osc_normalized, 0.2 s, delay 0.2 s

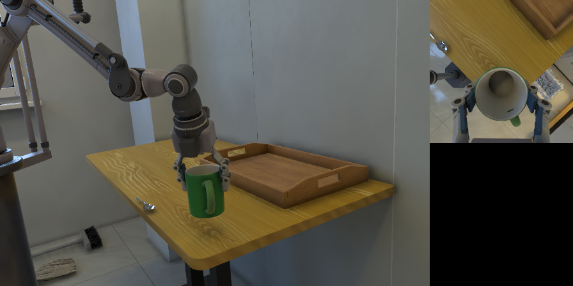R 549 37 841, 0 34 -94, 100 0 0, 76. Camera 773 -634 1078, -27 94 -21, 96 26 -9

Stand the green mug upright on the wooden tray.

[0.004, 0.036, -0.002, 0.000, 0.000, 0.000, -0.25]
